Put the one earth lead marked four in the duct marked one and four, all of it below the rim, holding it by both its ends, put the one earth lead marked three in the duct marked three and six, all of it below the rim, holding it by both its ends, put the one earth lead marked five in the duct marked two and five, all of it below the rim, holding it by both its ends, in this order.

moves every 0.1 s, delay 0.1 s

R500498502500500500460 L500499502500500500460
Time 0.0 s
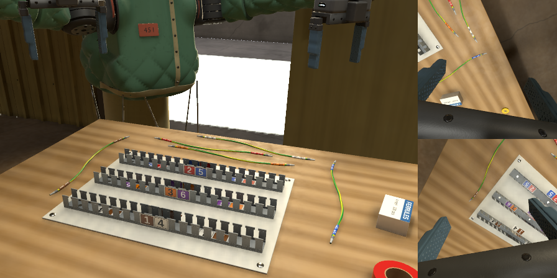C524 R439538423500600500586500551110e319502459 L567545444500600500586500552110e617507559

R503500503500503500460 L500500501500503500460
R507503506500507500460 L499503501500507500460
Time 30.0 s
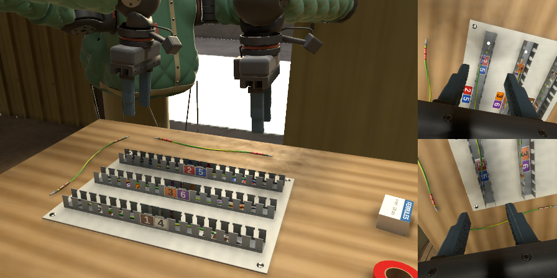C524 R466565430494600502467500406050e346493446 L526565410507600498467500406050e585517521

R500492501
hold
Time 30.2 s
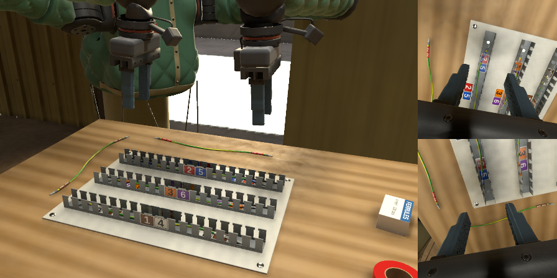C524 R466562430494600503467500406050e346491446 L526562409507600498467500406050e585515521

hold
hold
hold
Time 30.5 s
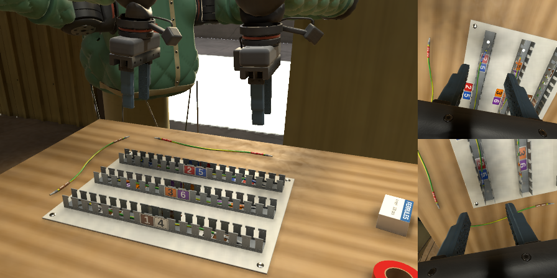C524 R466562430493600503467500406050e346491447 L526563409507600498467501406050e585515521

R500498502 L501498502
L502498503
R499498502 L502498503
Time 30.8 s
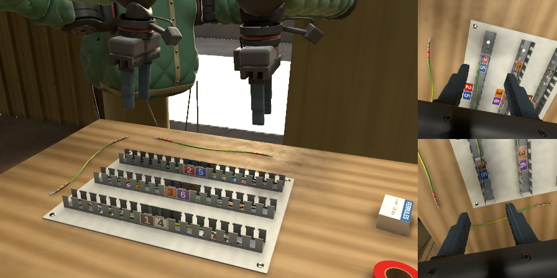C524 R466562430493600503467500406050e346491447 L526562409507600498467501406050e585515521

hold
hold
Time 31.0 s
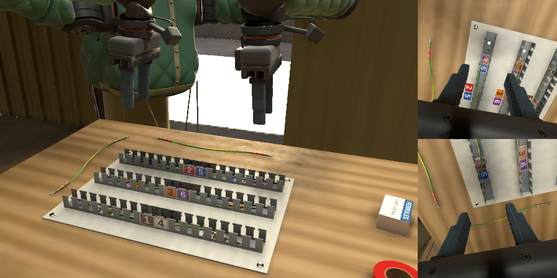C524 R466562430493600503467500406050e345491447 L527562410507600498467501406050e585515522

hold
hold
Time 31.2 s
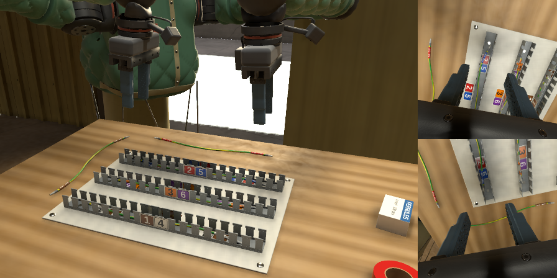C524 R466562430493600503467500406050e345491447 L527562410507600498467501406050e585515522

hold
hold
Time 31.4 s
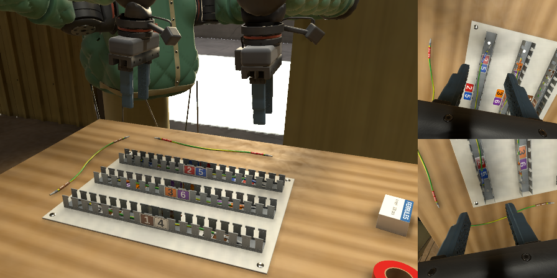C524 R466562430493600503467500406050e345491447 L527562410507600498467501406050e585515522

hold
hold
